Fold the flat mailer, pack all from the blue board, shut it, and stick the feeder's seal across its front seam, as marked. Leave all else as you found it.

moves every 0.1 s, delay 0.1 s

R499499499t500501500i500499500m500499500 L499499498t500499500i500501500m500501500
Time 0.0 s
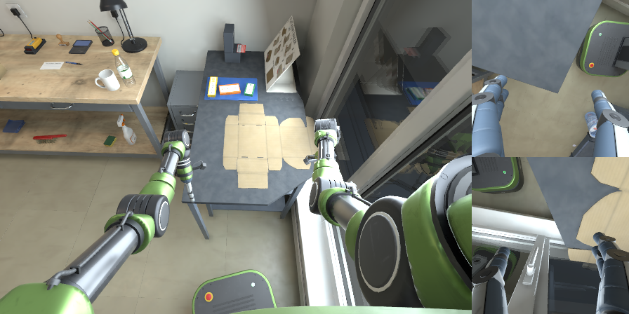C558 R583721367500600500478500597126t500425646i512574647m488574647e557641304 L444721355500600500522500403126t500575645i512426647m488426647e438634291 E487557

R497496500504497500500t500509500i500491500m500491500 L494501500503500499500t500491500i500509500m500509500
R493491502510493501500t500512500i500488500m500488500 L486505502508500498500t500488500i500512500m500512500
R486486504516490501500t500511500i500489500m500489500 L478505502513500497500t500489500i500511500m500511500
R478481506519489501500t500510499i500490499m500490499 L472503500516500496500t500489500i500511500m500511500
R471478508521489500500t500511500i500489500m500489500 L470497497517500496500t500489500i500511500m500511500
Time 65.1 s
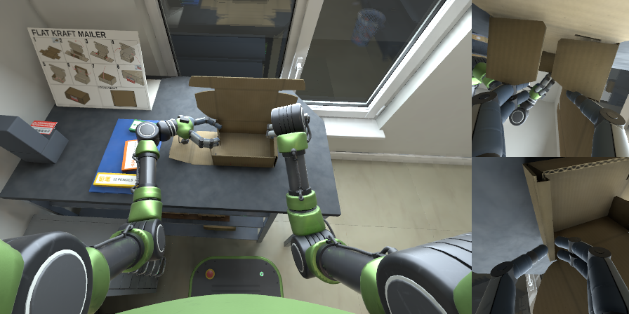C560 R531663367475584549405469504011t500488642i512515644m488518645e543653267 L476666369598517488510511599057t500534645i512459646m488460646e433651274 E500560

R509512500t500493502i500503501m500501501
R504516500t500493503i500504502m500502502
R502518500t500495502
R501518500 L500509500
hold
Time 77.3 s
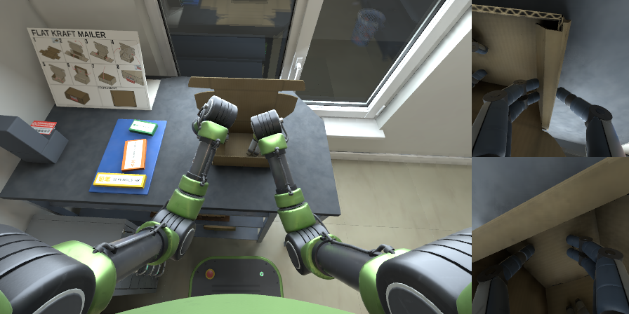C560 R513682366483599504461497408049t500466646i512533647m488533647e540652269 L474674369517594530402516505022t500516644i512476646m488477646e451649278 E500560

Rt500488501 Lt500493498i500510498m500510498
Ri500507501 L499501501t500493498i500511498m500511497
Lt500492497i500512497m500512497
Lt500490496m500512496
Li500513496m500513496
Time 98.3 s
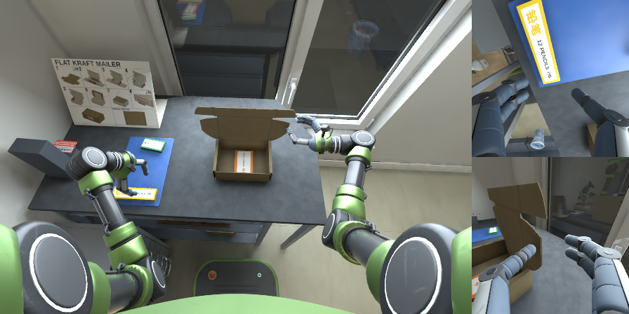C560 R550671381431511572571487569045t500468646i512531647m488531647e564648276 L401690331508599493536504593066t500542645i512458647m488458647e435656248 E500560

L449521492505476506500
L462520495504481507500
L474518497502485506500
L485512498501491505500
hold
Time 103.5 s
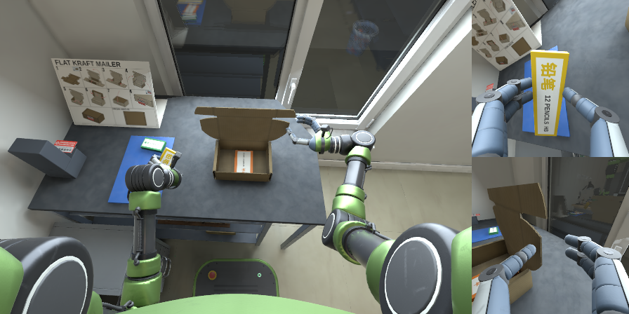C560 R550671381431511572571487569045t500468646i512531647m488531647e564648276 L431680344469564571574563476043t500527645i512466647m488467646e438654225 E500560

L539487506510549520500
L539487506511549520500
L539486506511549520500
L539486505511550520500
L540485504511549521500
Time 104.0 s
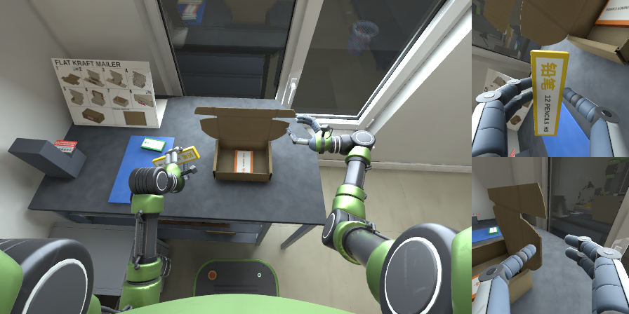C560 R550671381431511572571487569045t500468646i512531647m488531647e564648276 L447675347507549587529582451043t500527645i512466647m488467646e437654223 E500560

L539486503511549521500
L538486502511549521500
L536487502511549522500
L535489501511549522500
L533491501511548523500
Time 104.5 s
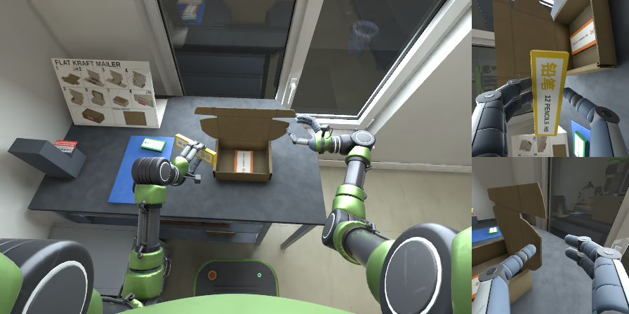C560 R550671381431511572571487569045t500468646i512531647m488531647e564648276 L462669349548545575475589463043t500527645i512466647m488467646e437655230 E500560

L531493501511548523500
L528495501511547524500
L526497502511547525500
L523500503511547526500
L522503506511546527500
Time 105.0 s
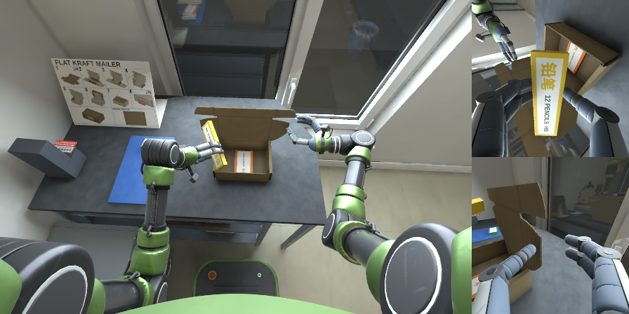C560 R550671381431511572571487569045t500468646i512531647m488531647e564648276 L475668349571555543437577505043t500527645i512466647m488467646e437656242 E500560

L521506508511546527500
L521509511511545528500
L521512513511545528500
L520515516511544529500
L520518517511544529500
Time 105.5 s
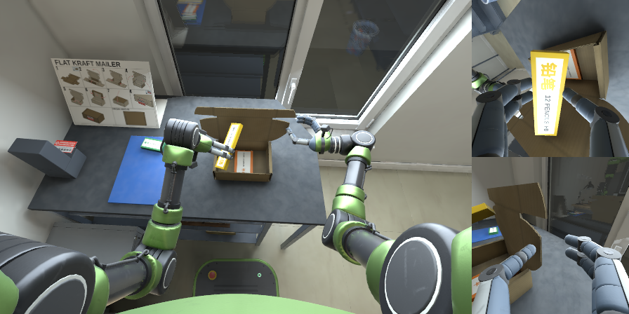C560 R550671381431511572571487569045t500468646i512531647m488531647e564648276 L483671352563577511432548556043t500527645i512466647m488467646e440655257 E500560

L520521518512544529500
L519524519512544529500
L518528519512544529500
L517531519512544529500
L516537517512545529500
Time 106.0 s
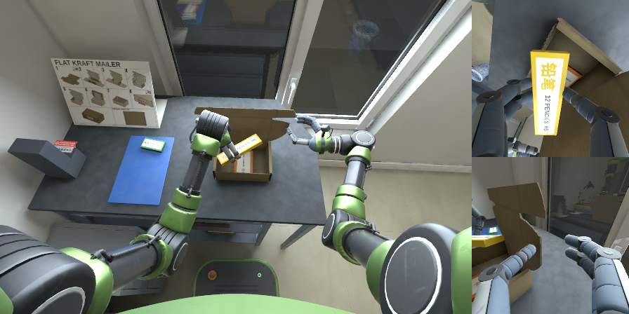C560 R550671381431511572571487569045t500468646i512531647m488531647e564648276 L490681359530595495465515592043t500527645i512466647m488467646e447652268 E500560

L514541515511543527500
L509544510508532519500
L504545505
L501545501
L499544499
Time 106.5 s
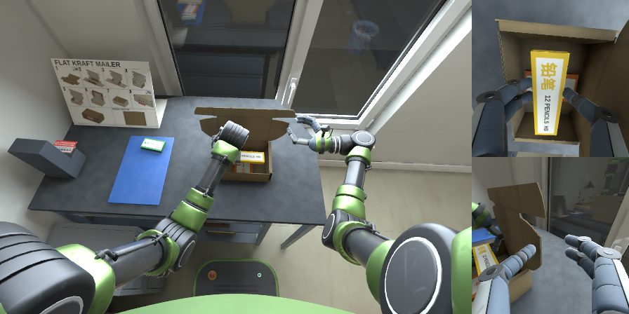C560 R550671381431511572571487569045t500468646i512531647m488531647e563648276 L493697364501600499507501600043t500527645i512466647m488467646e451651271 E500560

L499537499
L499527499501500500500
L499517499
L499509499t500494498i500505499m500505499
L499505498t500498500i500502500m500502500
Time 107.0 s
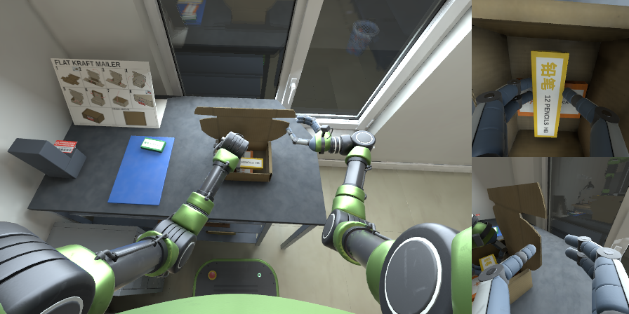C560 R550671381431511572571487569045t500468646i512531647m488531647e564648276 L494710364500600500508500600043t500527645i512466647m488467646e451651270 E500560

Lt500501500i500499500m500499500
Lt500502500i500498500m500498500
Lt500503500i500497500m500496500
Lt500504500i500496500m500495500
Lt500510500i500495500
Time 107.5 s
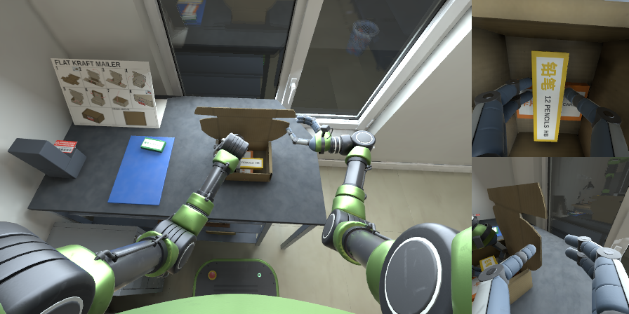C560 R550671381431511572571487569045t500468646i512531647m488531647e564648276 L493711364500600500508500600049t500530645i512464647m488464646e451651270 E500560

Li500499500m500499500
hold
hold
L499498499
L499492499
L499483499
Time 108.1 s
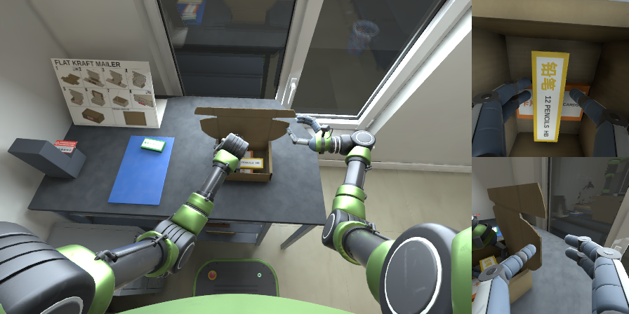C560 R550671381431511572571487569045t500468646i512531647m488531647e564648276 L493711364500600500508500600060t500539645i512462647m488462646e451651270 E500560

L499466500
L499455499
L499460499
L499475499
hold
